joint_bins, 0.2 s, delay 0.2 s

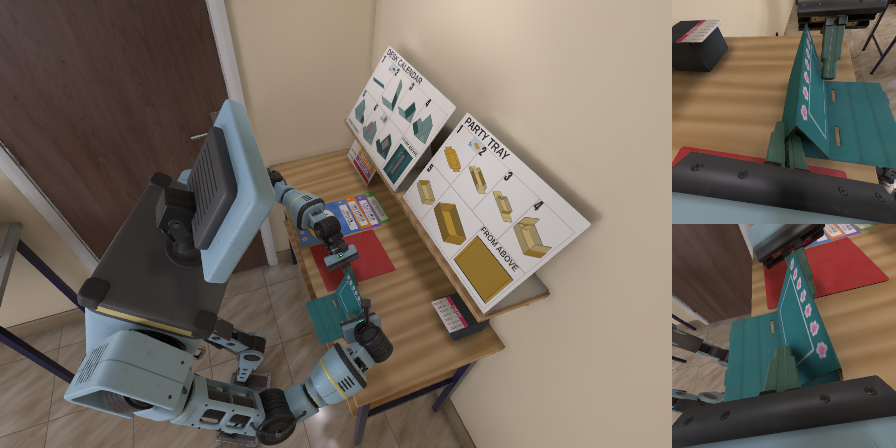R joints 68 0 -38 75 72 -92 111, 471 89 55, -34 69 -64, 90 44 -1, 0. L joints 40 60 -33 120 -112 39 -35, 476 214 49, 49 -62 -61, -87 -42 -27, 2. Torso joints 395. Base. Camera 473 -458 1106, -6 66 -75, 100 9 0

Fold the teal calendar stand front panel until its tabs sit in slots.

127 128 128 129 128 128 128 0 123 128 130 131 120 123 130 1 128 128 128 128
